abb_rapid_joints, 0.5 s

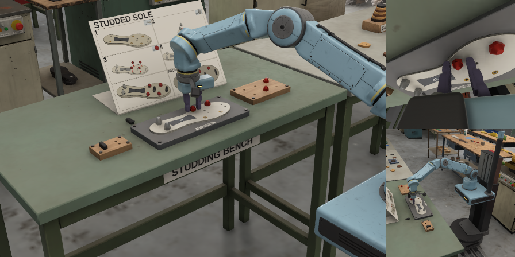R joints -6 61 18 54 -40 79 12, 723 160 918, 0 0 -100, -21 -98 0, 26. Torso joints 528. Base. Camera -480 1065 1608, 71 -54 -45, -62 -79 -3
MoveAbsJ [-6.3,61.2,18.2,54.1,-39.6,79.1,12.0], vmax, fine, tool0;
g_MoveTo 25.7;
Set_torso [528.4];
Set_base [0.0,0.0,0.0];

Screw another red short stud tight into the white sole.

MoveAbsJ [-1.3,60.0,28.0,59.9,-48.4,77.3,-42.9], vmax, fine, tool0;
Set_base [0.0,0.1,0.0];
